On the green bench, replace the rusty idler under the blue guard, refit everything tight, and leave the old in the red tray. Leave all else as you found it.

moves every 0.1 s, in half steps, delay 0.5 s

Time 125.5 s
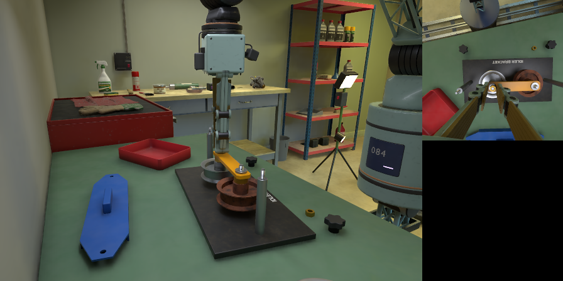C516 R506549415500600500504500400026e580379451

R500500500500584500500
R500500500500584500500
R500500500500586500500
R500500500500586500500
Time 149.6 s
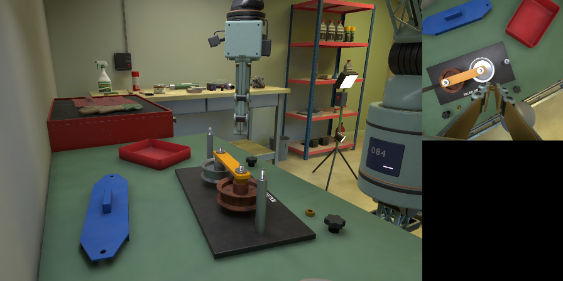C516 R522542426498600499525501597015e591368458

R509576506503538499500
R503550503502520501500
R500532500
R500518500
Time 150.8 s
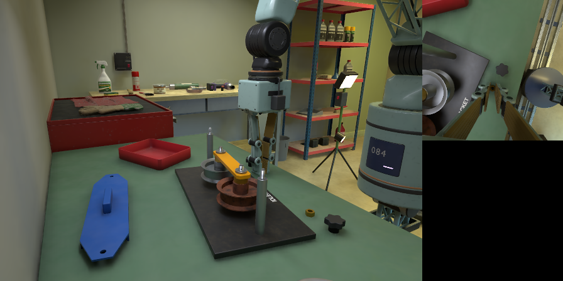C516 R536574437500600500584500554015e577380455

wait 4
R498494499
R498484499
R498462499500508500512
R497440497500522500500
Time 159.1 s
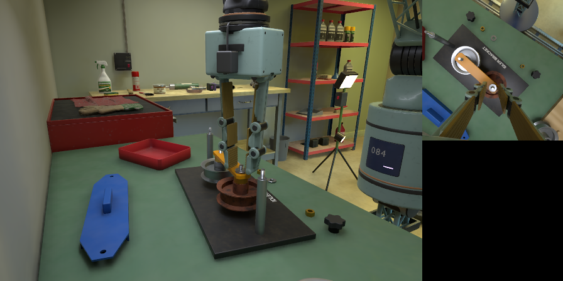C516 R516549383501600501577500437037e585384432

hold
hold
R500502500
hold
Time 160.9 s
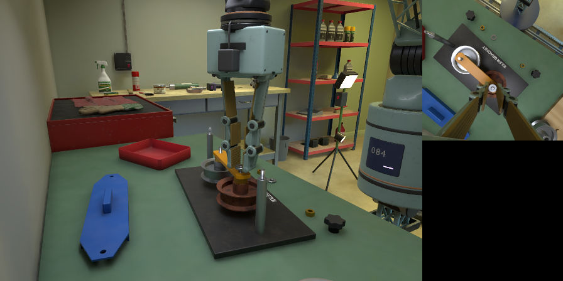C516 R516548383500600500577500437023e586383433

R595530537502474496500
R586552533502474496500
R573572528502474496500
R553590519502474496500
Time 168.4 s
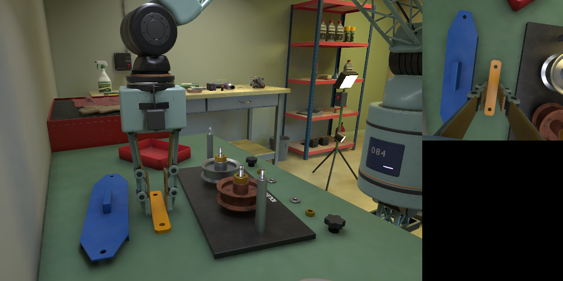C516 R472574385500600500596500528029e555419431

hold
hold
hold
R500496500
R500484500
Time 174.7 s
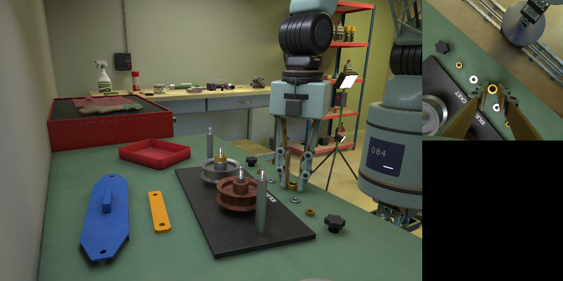C516 R552573412501600500586500449027e588379437

hold
R500500500500500500500
hold
hold
R500496500
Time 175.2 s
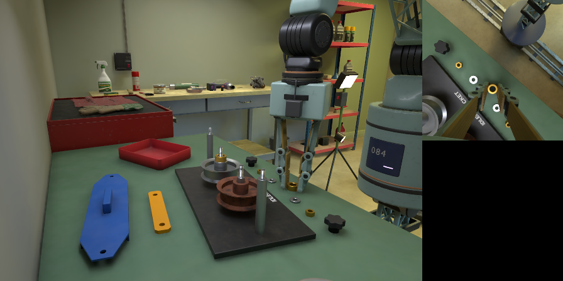C516 R552574412500600500586500449027e588379437

R500488500
R500478500
R496464498500502500507
R493444495500506500500
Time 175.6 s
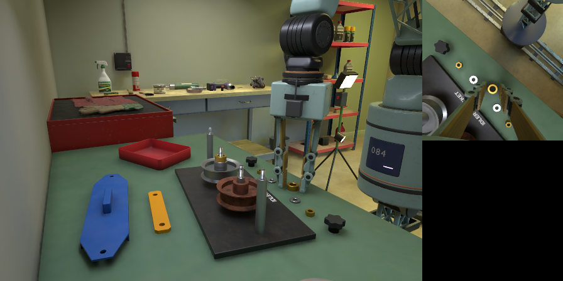C516 R552574412500600500586500449039e588379437

R482428486500512500500
R465422470500516500500
R443432455501518498500
R429448445501518498500
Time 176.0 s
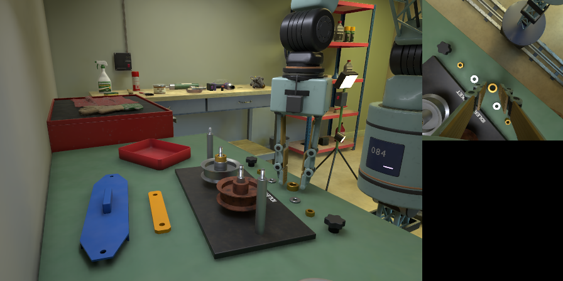C516 R552571412500600500586500449039e589378438

R422464438500518500500
R419478434500520500500
R417488434499520502500
R415498433499520502500
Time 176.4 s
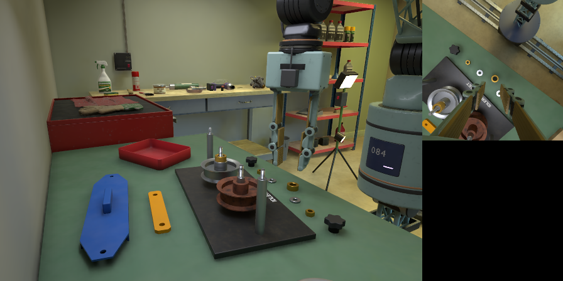C516 R547556408499600500581500441046e597370442

R425504441499516502500
R442514452497512503500
R463524470497508503500
R484536487
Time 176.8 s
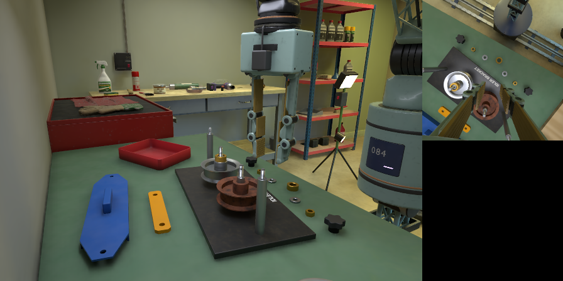C516 R533548397501600501573500432046e594373440

R495540496
R500538500
R500528500
R500520500
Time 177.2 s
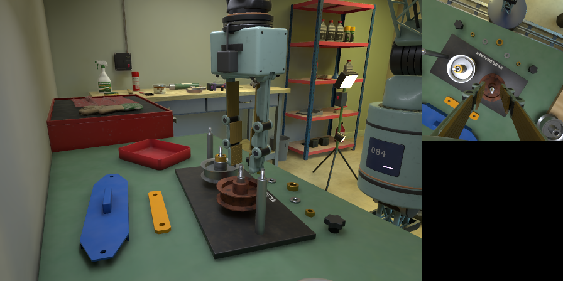C516 R518549385502600501565500424046e586382434

hold
R500504500499500502500
hold
hold
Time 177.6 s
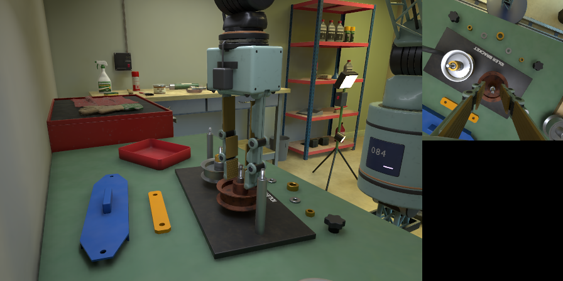C516 R516557383501600500563500423046e582387431

R500500500500500500460
R500500500500500500460
R500500500500500500460
R500500500500500500467
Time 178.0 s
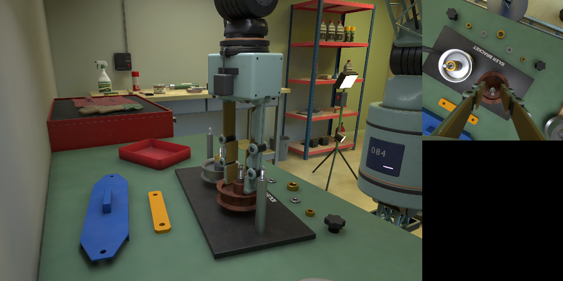C516 R516559383500600500563500423046e581388430

hold
hold
hold
hold
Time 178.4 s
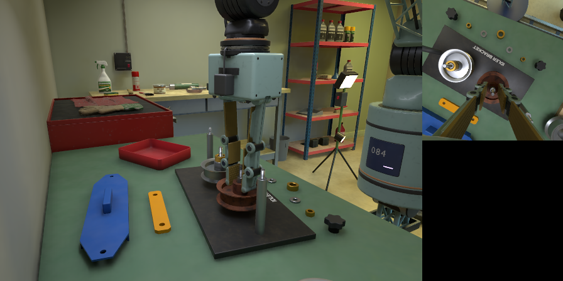C516 R516559383500600500563500423032e582388430

R500492500
R500482500
R500462500
R500444500
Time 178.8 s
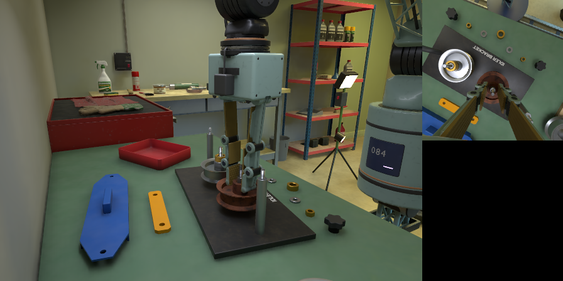C516 R516559383500600500563500423031e582388430

R500428500
R500424500
R500428500
R499434502
R490438513500502500500
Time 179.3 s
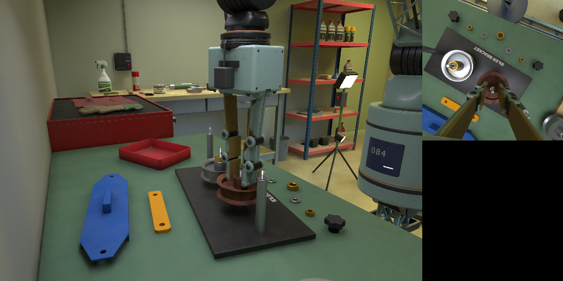C516 R516554383500600500563500423031e583386431

R479442530500506500500
R461452553500508500500
R448462574501510498500
R439474585500510500500
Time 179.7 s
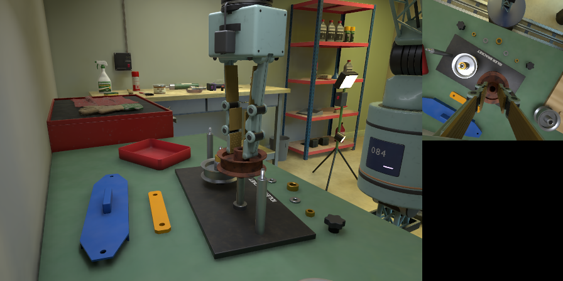C516 R516540384500600500563500423031e589379435

R438480589500510500500
R440484590501510503500
R439490592504510502500
R439494592504510502500
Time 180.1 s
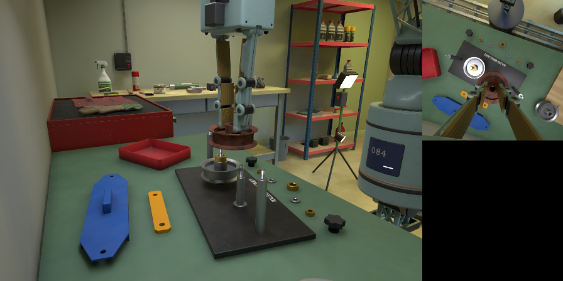C516 R510529391500600500560500420031e591375442

R438494589502510501500
R438496587501510503500
R438498587501510503500
R440502590501510503500
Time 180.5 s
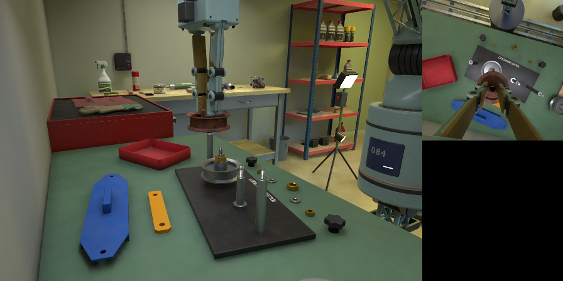C516 R497525410501600499554499416031e585374452

R440506590501510503500
R440512588503510503500
R438516587504510502500
R442524584502510501500
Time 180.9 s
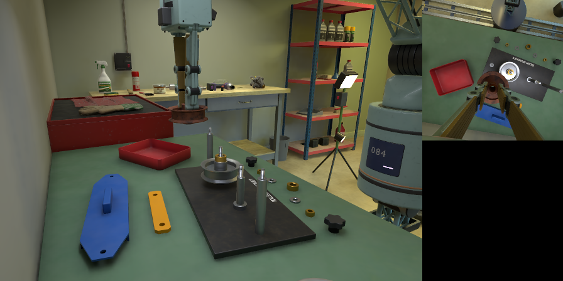C516 R484525428501600499548499412031e578376462

R443536581501510503500
R447550576500510504500
R453562567503510503500
R467572549501510503500
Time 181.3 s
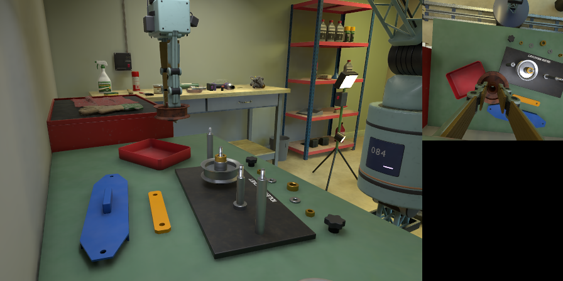C516 R472527447501600499541499409031e570381471

R480572528501508503500
R492556514503506503500
R498536504503506503500
R501514498
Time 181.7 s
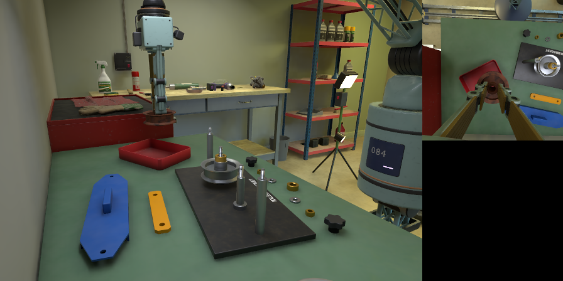C516 R460536464501600499534499406031e560389480

hold
hold
hold
R501504498
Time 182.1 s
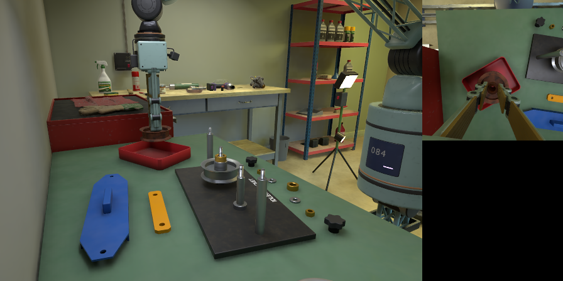C516 R456550470500600500529500404031e552398483

R500512500
R500524500
R502534501
R502540501
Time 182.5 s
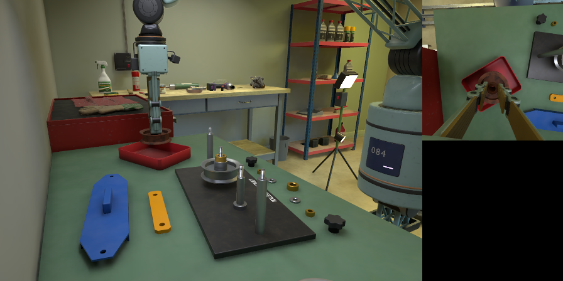C516 R456551470500600500528500404031e552398482

R500540500
R500530500
R500516500
R500504500
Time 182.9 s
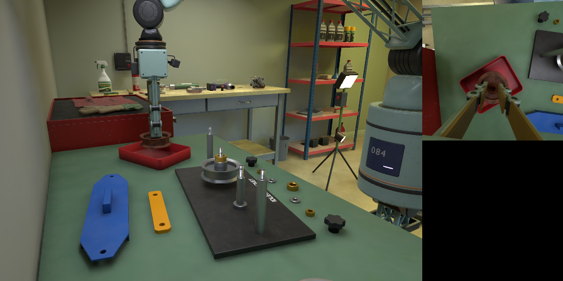C516 R456555470500600500528500404031e551400482

hold
hold
R501502498500500500512
hold
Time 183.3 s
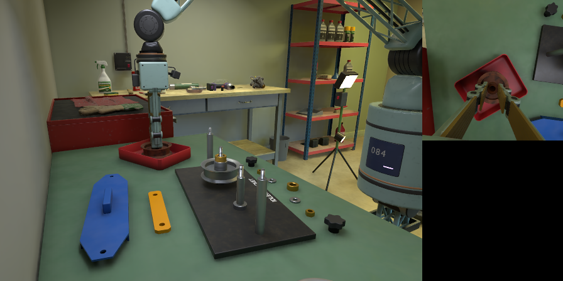C516 R456563470500600500528500404031e548404482

hold
hold
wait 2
R499498502
R499494502
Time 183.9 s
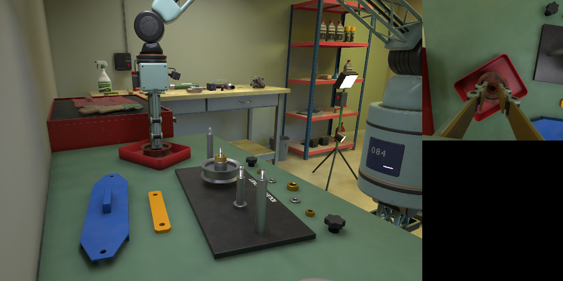C516 R456564469500600500528500404034e547405482

R500486500
R501476498
R506470490500500500503
R515466469500498500500
R528470442501496498500
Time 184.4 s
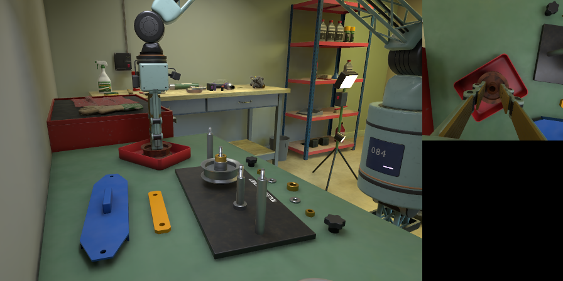C516 R456564470500600500528500404043e547405482

R538478416501494498500
R545486402
R549490397500494500500
R549494395498494499500
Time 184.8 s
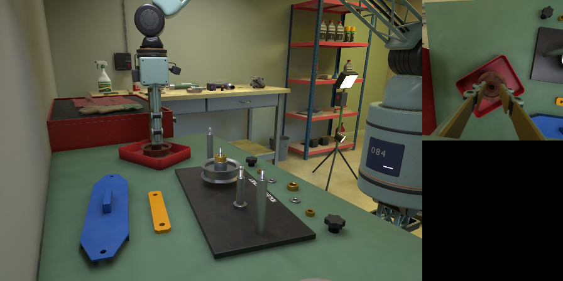C516 R457559468499600500528500404043e549402482

R549498397499494497500
R549498397499494497500
R549500395499494497500
R549500395498494499500
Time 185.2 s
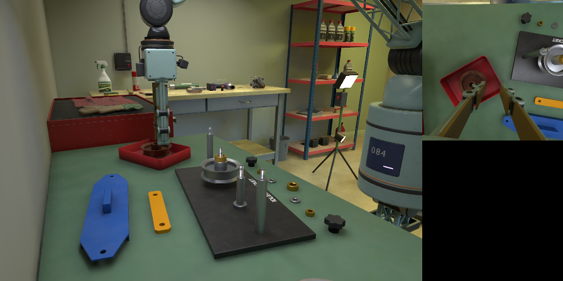C516 R465554450499600500531501405046e555397473

R547500396
R549500397498496499500
R549500395496494498500
R549500395496494498500
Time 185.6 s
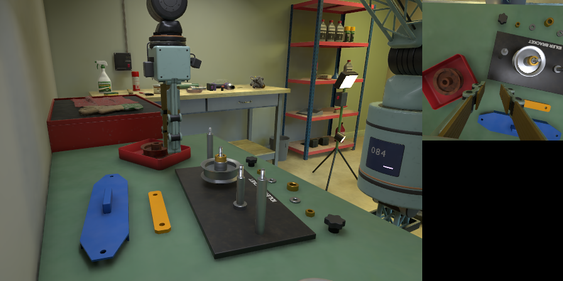C516 R475554429499600501535501406046e561394460

R549500397498494499500
R549500397499494497500
R549500397497494497500
R547500396496494498500
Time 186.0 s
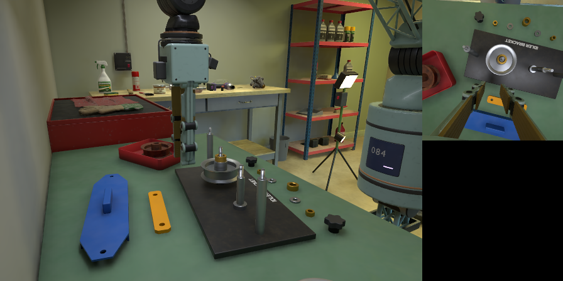C516 R486554407499600501539502408046e567393447

R548500394498494499500
R549500395498494499500
R549502397498494499500
R549502397496494500500
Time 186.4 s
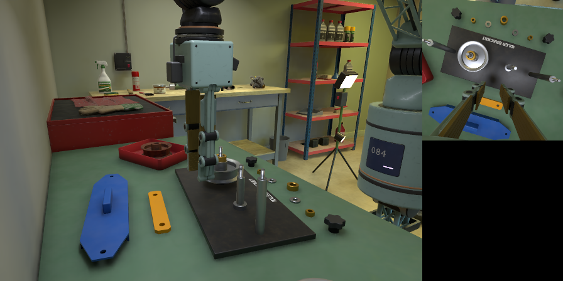C516 R496553385500600501542501409046e573394434

R549502395496494498500
R549500395
R549500395498496499500
R549502397497494501500
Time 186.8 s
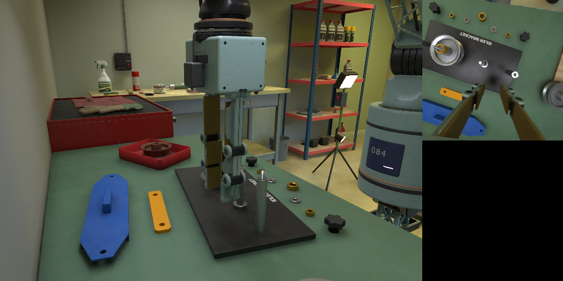C516 R505554366500600502546501411046e579397422

R547502396497494501500
R546500398496494498500
R545504406496494498500
R535504426
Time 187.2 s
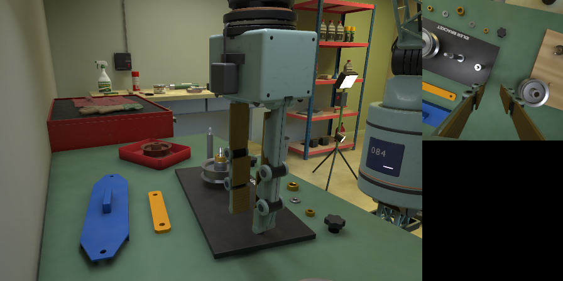C516 R516554341500600501549501413046e585401410

R524502447497496501500
R511502472
R505500489
R500500500496500498500
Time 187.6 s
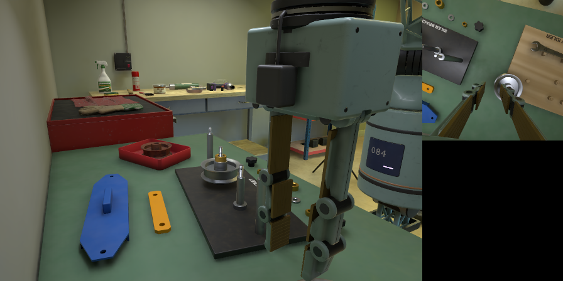C516 R526554320500600501553501415046e591408397

hold
hold
R504510500
R507524499
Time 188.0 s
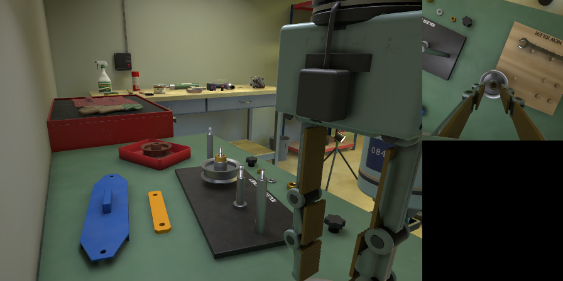C516 R531554310499600501555502417046e595412391

R505532498
R501530498
R500524500
R500518500
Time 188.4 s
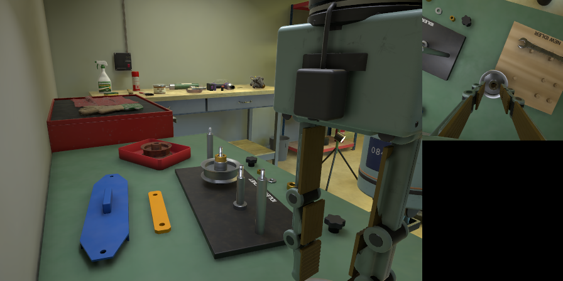C516 R531554310500600500555500416046e594412391

hold
hold
R500498500500500500460
R500500500500500500460
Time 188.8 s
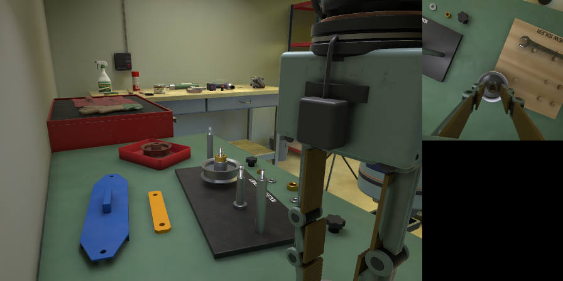C516 R532560310500600500555500417046e594414390

R500500500500500500460
R500500500500500500460
R500500500500500500468
hold
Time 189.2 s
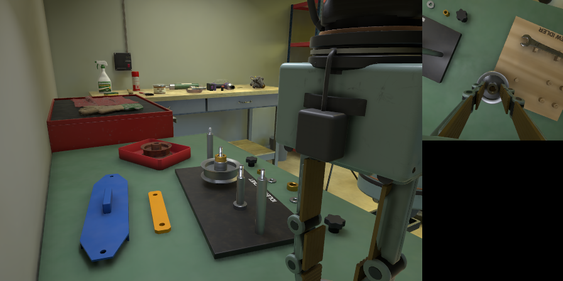C516 R532562310500600500555500417046e593415389

hold
hold
R500498500
R500492500
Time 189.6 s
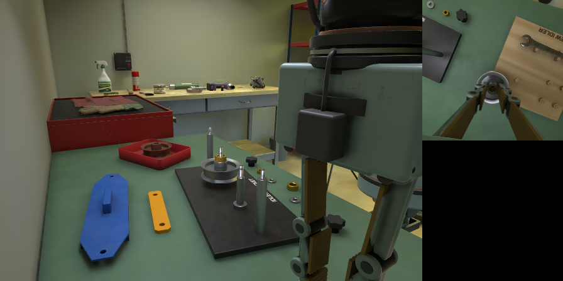C516 R532562310500600500555500417032e593415389

R500482500
R498468499
R498454499
R499434502
R500416504
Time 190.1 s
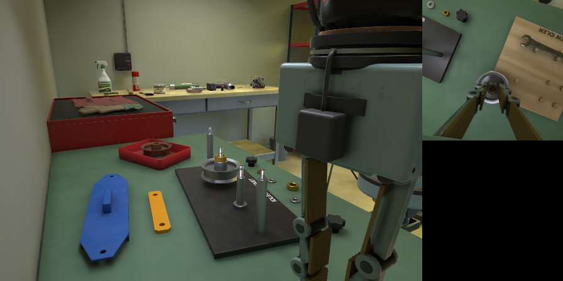C516 R532562310500600500555500417031e593415389

R497396512
R495394522
R492398540
R490412556
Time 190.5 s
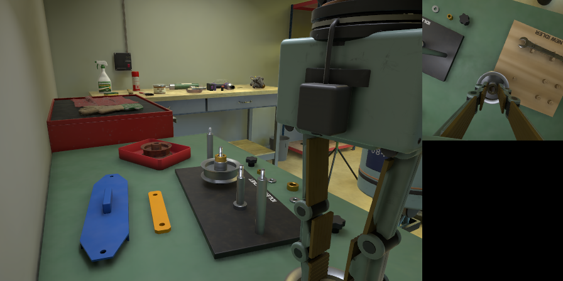C516 R532556310500600500555500417031e594413390

R483442579
R478470597
R476490607
R476494611
